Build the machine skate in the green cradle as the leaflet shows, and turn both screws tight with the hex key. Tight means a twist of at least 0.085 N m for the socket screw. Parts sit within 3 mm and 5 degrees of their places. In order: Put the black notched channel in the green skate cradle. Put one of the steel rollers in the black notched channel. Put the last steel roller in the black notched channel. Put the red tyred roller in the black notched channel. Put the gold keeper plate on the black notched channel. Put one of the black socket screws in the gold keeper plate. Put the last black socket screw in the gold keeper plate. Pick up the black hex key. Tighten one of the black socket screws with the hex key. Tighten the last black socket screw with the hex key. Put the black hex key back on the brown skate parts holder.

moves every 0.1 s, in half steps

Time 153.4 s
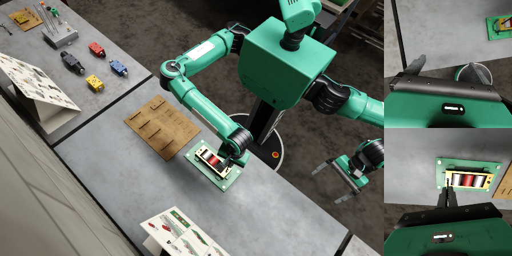C559 R545741348500600501409500540004e488686420 L628723318454586476454500589110e738701361

R500498502500390498500
R500498502500388500500
R500498504498390500500
R500498504500390500500
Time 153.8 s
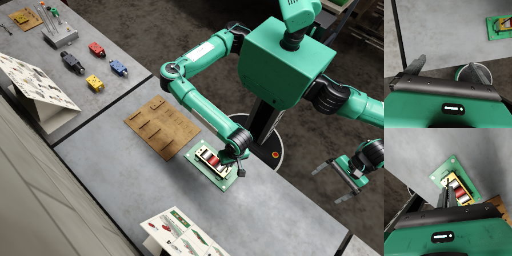C559 R545741348500600500408500461004e487688420 L628723318454586476454500589110e738701361

R500498504500388500500
R500498502500388500500
R500500502500390498500
R500498502500390498500
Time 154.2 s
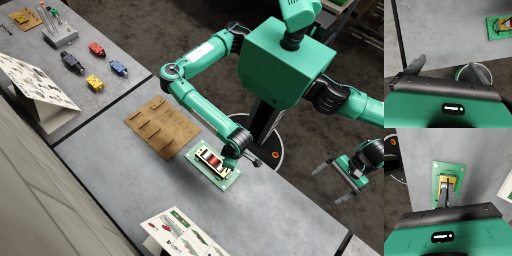C559 R545741348500600500466500406004e487690420 L628723318454586476454500589110e738701361

R500498504500390500500
R500498504500388500500
R500498504500388500500
R500498502500390500500
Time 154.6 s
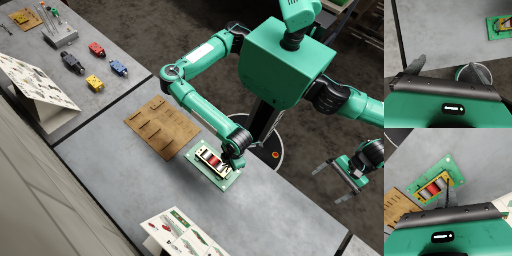C559 R545741348500600500545500411004e487691420 L628723318454586476454500589110e738702361

R500498502500390500500
R500498502500390500500
R500498504500390500500
R500498504500390500500
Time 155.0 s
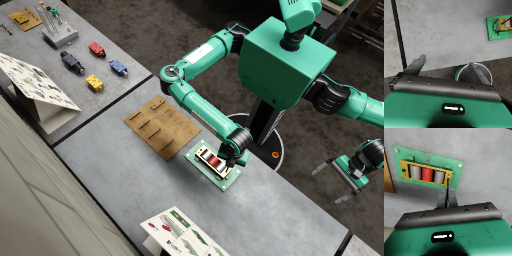C559 R545741348500600501596500472004e487692420 L628723318454586476454500589110e738701361

R500498502500396500500
R500500502500434500500
R502504502500476500500
R500508504
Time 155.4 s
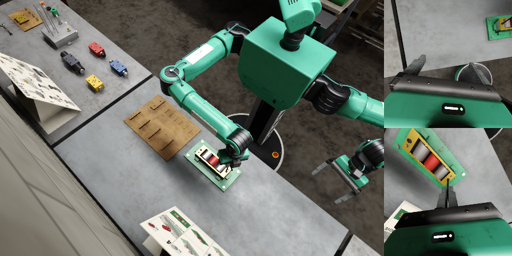C559 R545742348500600501598500521004e488693420 L628723318454586476454500589110e738701361

R500510504
hold
R500502504500500500500
hold
hold
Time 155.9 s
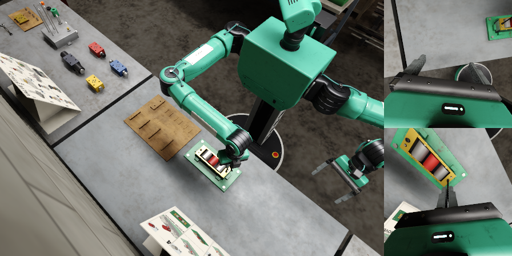C559 R545743348500600500598500521004e487694420 L628723318454586476454500589110e738701361

R500500502500546500500
R500500502500590500500
R500500504500608500500
R500500504500610500500
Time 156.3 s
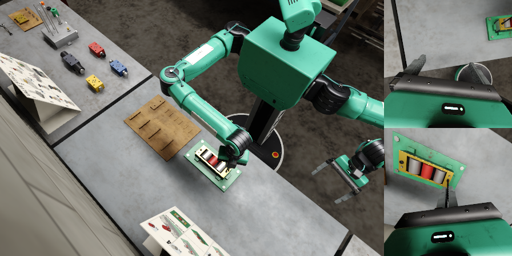C559 R545743348500600500595500470004e487693420 L628723318454586476454500589110e738701361

R500500504500612500500
R500500504500612500500
R500500504500610500500
R500500502500610500500
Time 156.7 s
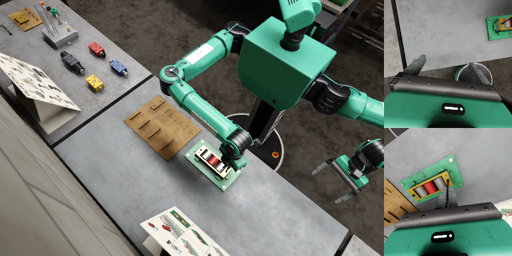C559 R545743348500600500542500409004e487693420 L628723318454586476454500589110e738701361

R500500502500610500500
R500500502500612500500
R500498504500610500500
R500498504500610500500
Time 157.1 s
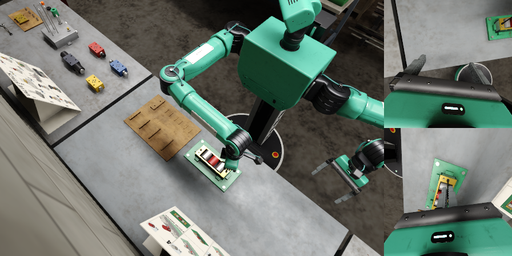C559 R545743348500600500463500407004e487692420 L628723318454586476454500589110e738701361

R500498502500612500500
R500498502500612500500
R500498502500610502500
R500498504500610502500
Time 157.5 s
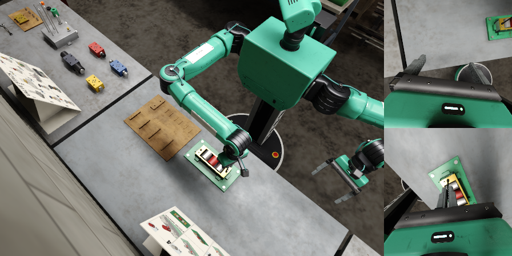C559 R545743348500600500407500464004e487691420 L628723318454586476454500589110e738702361

R500498504500610500500e504488496
R500498504500610500500
R500498502500610502500
R500498502500610502500
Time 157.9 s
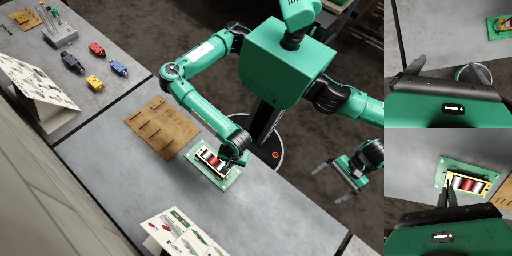C559 R545744348500600500410500543004e487689420 L628723318454586476454500589110e738701362

R500498502500612500500
R500498504500612500500
R500498504500610500500
R500498504500610502500
